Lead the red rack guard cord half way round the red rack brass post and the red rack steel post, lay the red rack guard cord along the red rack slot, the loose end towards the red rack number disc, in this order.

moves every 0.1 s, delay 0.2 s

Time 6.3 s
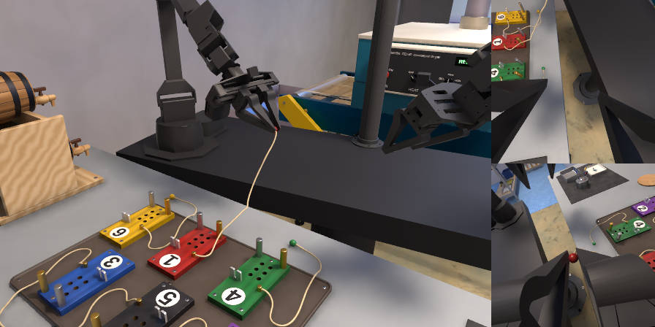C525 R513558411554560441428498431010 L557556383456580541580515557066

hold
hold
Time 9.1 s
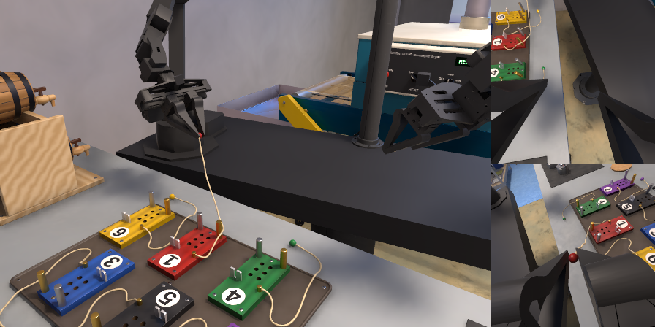C525 R472565415549564442426496433010 L557556383456580541580515557066

R465501451497504498500
R471502447497504498500
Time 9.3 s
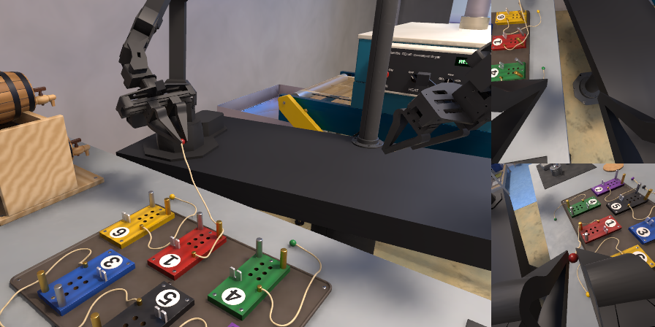C525 R466566409549564440425496434010 L557556383456580541580515557066

R479503444498504499500
R487504441498504500500
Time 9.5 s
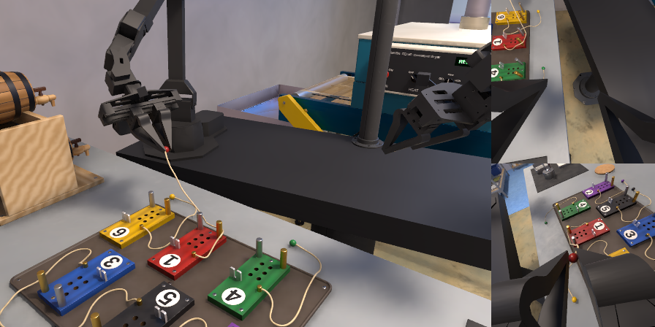C525 R461567401548563439423496436010 L557556383456580541580515557066

R495506440499504501500
R503508440499504501500
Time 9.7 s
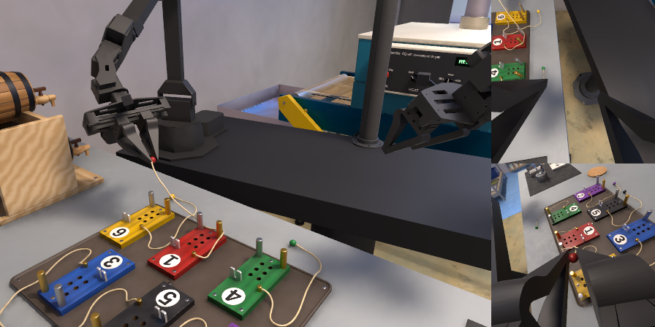C525 R459569395548563438422497437010 L557556383456580541580515557066

R509511444499503502500
R511514449499503502500
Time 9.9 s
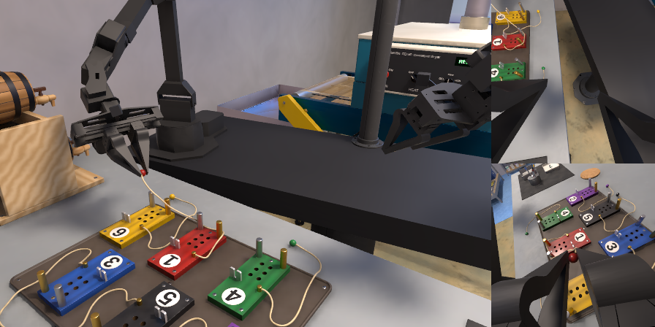C525 R458572384546563438420498439010 L557556383456580541580515557066

R510516455
R508516461499502502500
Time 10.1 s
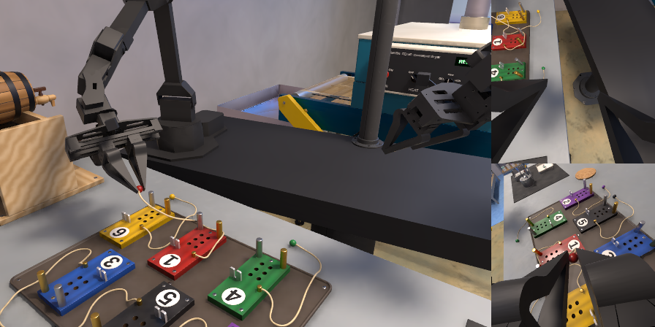C525 R459574378545564437420498440010 L557556383456580541580515557066

R504514469
R502510475498502501500
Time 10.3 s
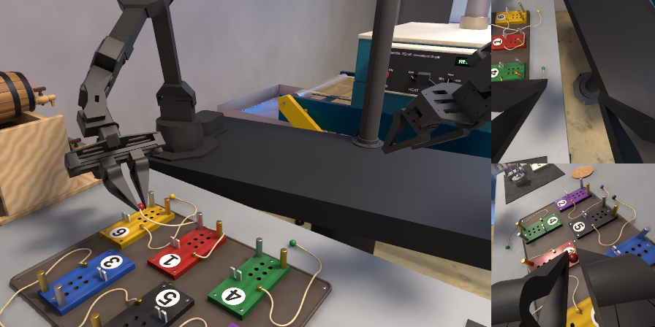C525 R461579370543565438419497441010 L557556383456580541580515557066

R500504483
hold
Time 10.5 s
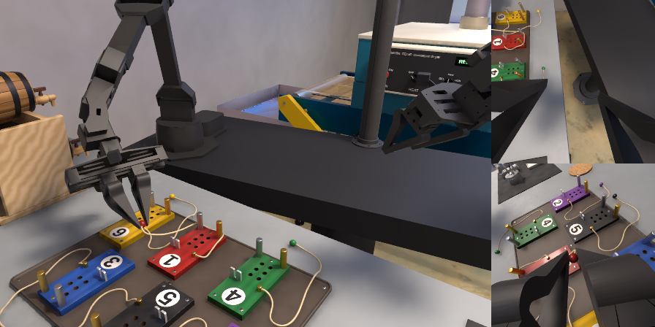C525 R462582367543566438419497442010 L557556383456580541580515557066

hold
hold
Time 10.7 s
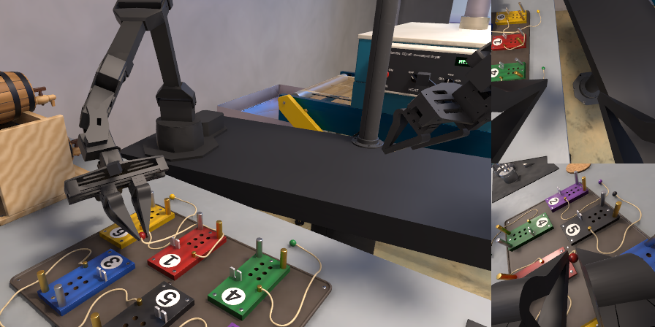C525 R462584366542566437418497442010 L557556383456580541580515557066

R498496491502500503500
R496502488507500505500
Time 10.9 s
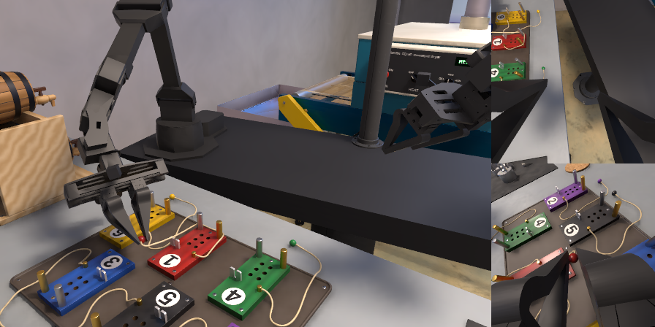C525 R462584365542566437418497442010 L557556383456580541580515557066

R495509488511500508500
R496513489513498510500
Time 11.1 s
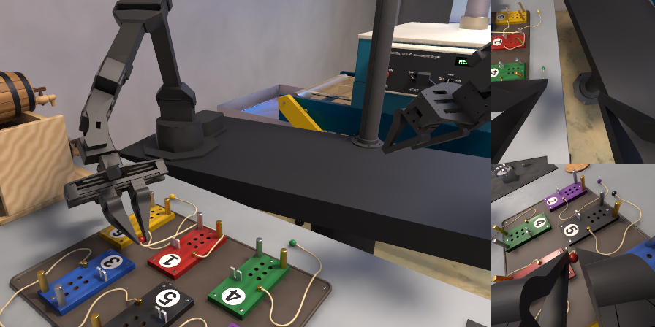C525 R461585365541567438418498443010 L557556383456580541580515557066

R499516491514497511500
R501517493514497511500
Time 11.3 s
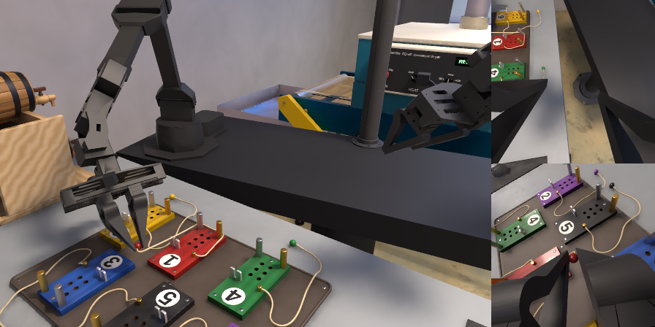C525 R460589363537575445417500444010 L557556383456580541580515557066

R502514495
R502510495504498505500
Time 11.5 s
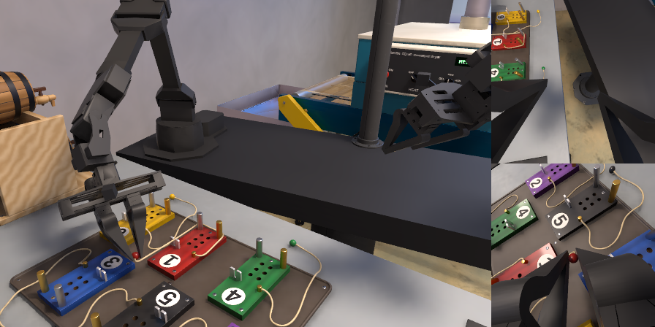C525 R460592362534580451418501443010 L557556383456580541580515557066

R501503495
R500498495
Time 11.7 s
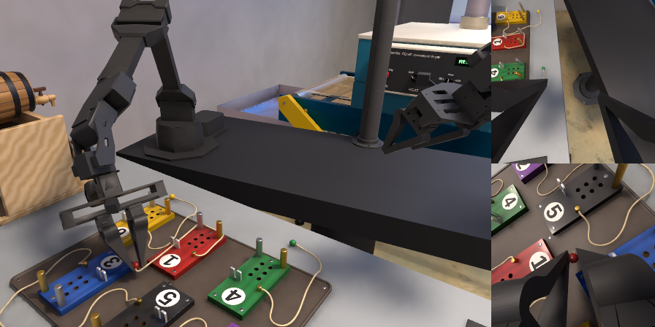C525 R461596362531585457419501442010 L557556383456580541580515557066

hold
hold
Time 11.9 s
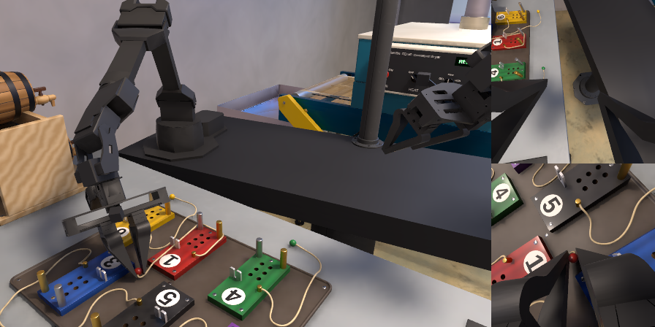C525 R460598362531585458419501442010 L557556383456580541580515557066

R500492495498500501512
hold
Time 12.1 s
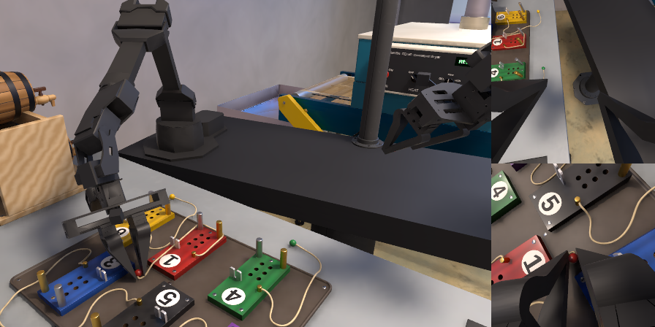C525 R460598362531585458419501442010 L557556383456580541580515557066

hold
hold
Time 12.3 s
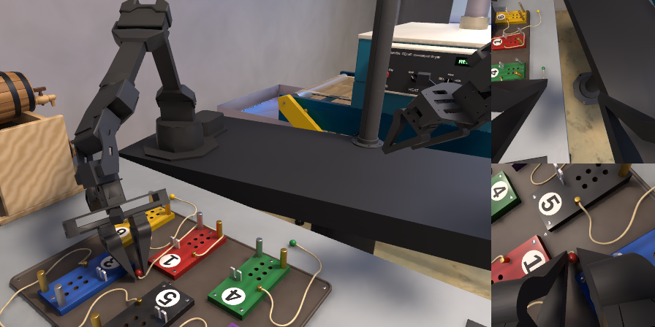C525 R461598363531586459419501442021 L557556383456580541580515557066

R499488495496500499500
R498481496494500498500
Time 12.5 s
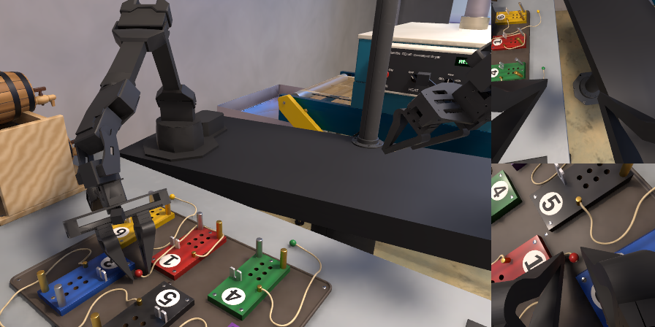C525 R461598363530586459419501442022 L557556383456580541580515557066

R496468499492500496500
R493453504489501494500
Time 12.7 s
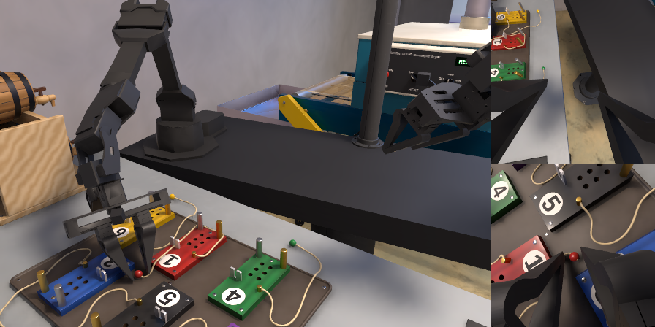C525 R461598362531585458419501441022 L557556383456580541580515557066

R489436508485501492500
R486428513482502490500
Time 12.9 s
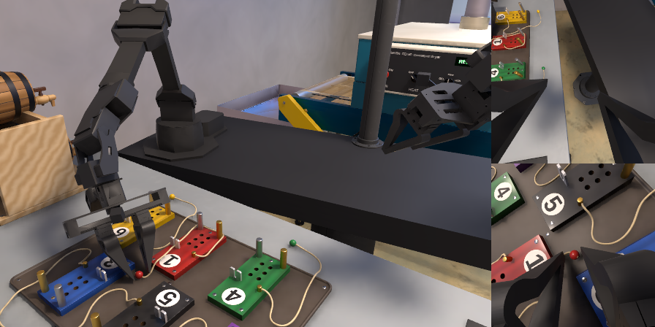C525 R461595363534583456420501441022 L557556383456580541580515557066

R483428518482502489500
R481431521482502489500
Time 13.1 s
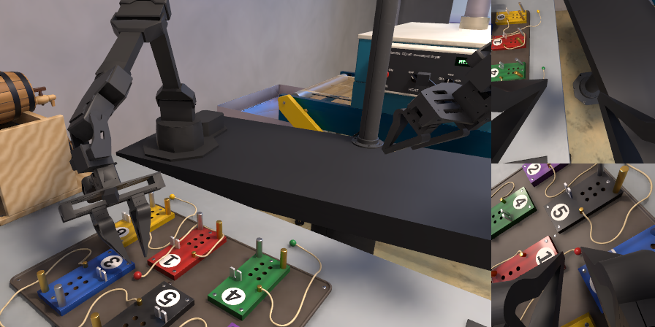C525 R459587365538578450420501440022 L557556383456580541580515557066

R481438521484502490500
R485447519487502491500
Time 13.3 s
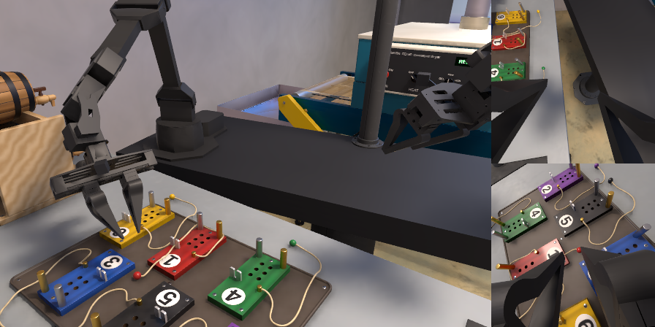C525 R456578369542571444420500440022 L557556383456580541580515557066

R490459515490501493500
R496470509
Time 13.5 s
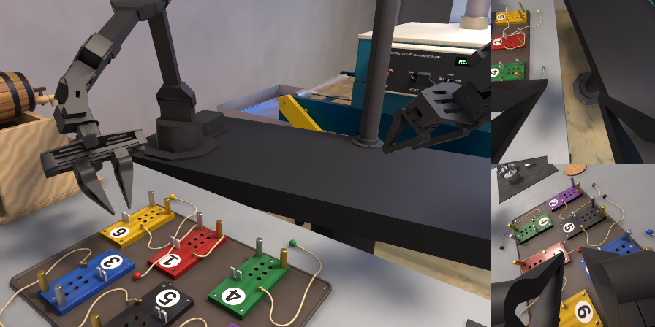C525 R452570372545564438419500441022 L557556383456580541580515557066

hold
hold
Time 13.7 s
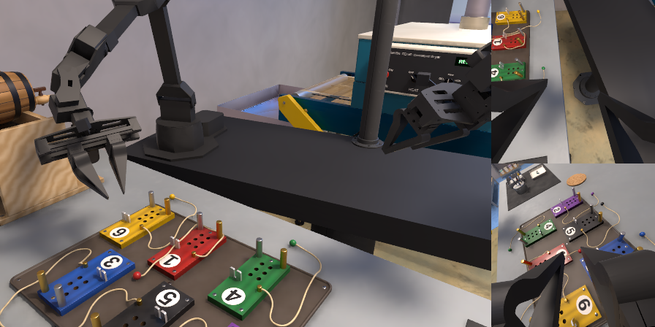C525 R451568374546562437419501441022 L557556383456580541580515557066

hold
hold
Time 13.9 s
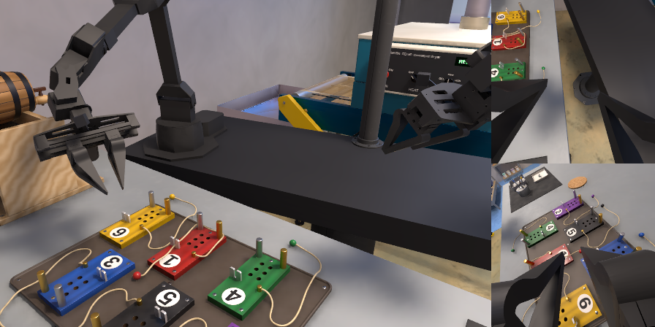C525 R451568374547562437419501441022 L557556383456580541580515557066

hold
hold
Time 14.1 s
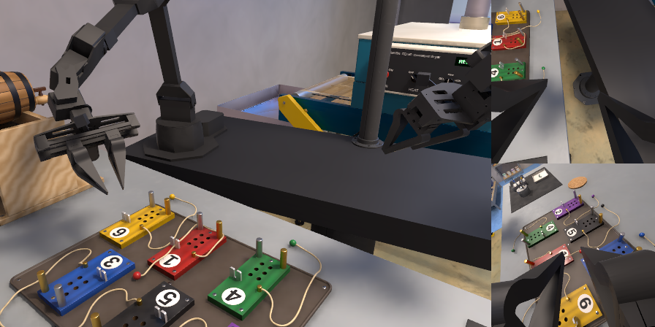C525 R451568374547562437419501441022 L557556383456580541580515557066

hold
hold
